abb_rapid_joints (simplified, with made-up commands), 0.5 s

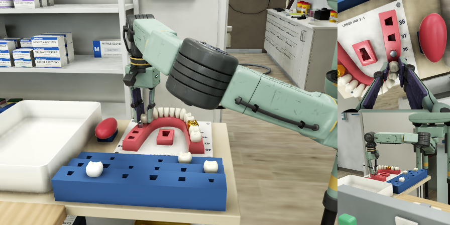R joints -12 113 85 95 67 93 -141, 626 -320 55, 0 0 -100, 84 -55 0, 22. Torso joints 618. Base. Camera 684 502 402, -14 -91 -38, -99 16 -1
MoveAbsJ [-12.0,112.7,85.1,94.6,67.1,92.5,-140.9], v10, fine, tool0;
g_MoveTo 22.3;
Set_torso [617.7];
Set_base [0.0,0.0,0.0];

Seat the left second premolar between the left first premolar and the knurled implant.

MoveAbsJ [-11.8,112.4,85.6,94.6,67.3,92.4,-140.8], v10, fine, tool0;
g_MoveTo 15.8;
Set_base [-0.1,0.1,0.0];
